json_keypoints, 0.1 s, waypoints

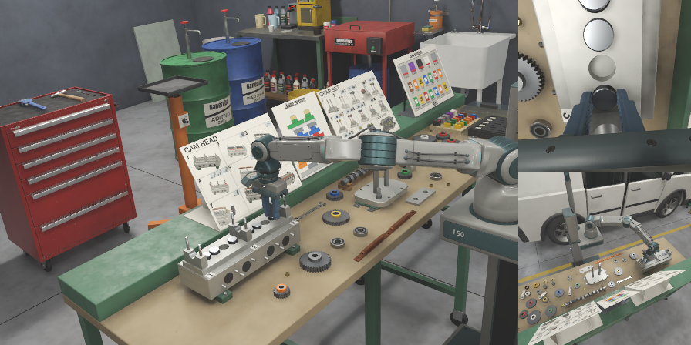R 439 -555 121, 0 1 -100, 2 -100 -1, 29. Base. Camera 1465 512 906, -62 -67 -40, -70 70 -9
{"arm": {"points": [438.7, -555.4, 241.3, 438.0, -530.3, 121.4, 439.2, -578.8, 121.1]}, "base": [0.0, 0.0, 0.000]}

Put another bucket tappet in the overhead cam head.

{"arm": {"points": [438.5, -554.5, 240.5, 438.1, -523.5, 120.4, 439.5, -586.0, 120.6]}, "base": [0.1, 0.0, 0.000]}
